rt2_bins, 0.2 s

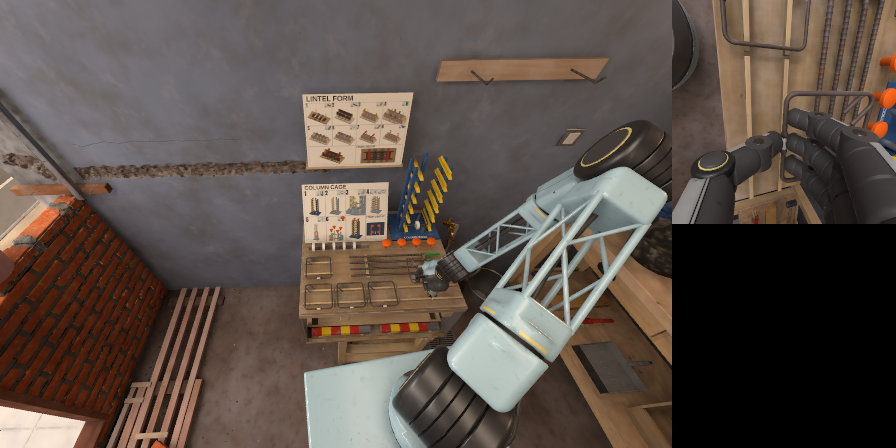R 509 -263 118, 34 -4 -94, 93 -11 34, 0, tips 0 -12 175, 30 11 177, 0 11 178, -30 11 177. Base. Camera 18 190 1079, 67 -11 -74, -16 -99 0

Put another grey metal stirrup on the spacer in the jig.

0 156 110 140 128 127 128 255 128 128 128 128 128 128 128 128 128 128 128 128 128 128 128
